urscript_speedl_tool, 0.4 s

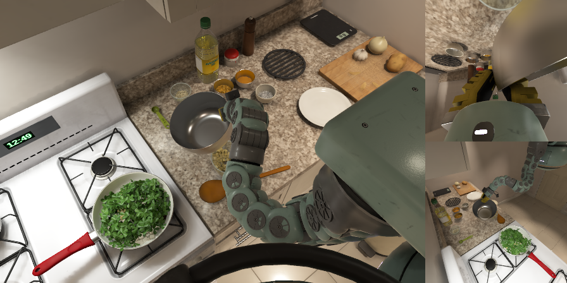R 38 720 578, -18 76 63, -94 7 -34, 1. Camera 935, -2 84 55, 100 2 0

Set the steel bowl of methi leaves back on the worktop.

speedl(in_tool([0.038, -0.135, 0.001, 0.28, -0.06, 0.67]), a=5)
rq_move(255)
